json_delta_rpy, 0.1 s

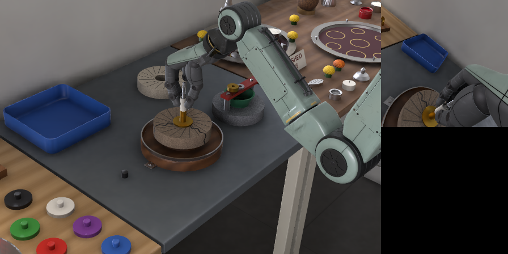R 246 -524 135, 0 0 -100, 33 -94 0, 5, tips 20 43 148, 30 68 150, 8 66 150, -13 49 72. Base. Camera 871 519 854, -44 -71 -55, -86 50 4

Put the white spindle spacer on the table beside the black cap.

{"arm": {"position": {"x": 0.1, "y": -0.1, "z": 8.9}, "grip": 0.00, "thumb": {"thumb_x": -1.1, "thumb_y": 0.0, "thumb_z": 0.0}}}
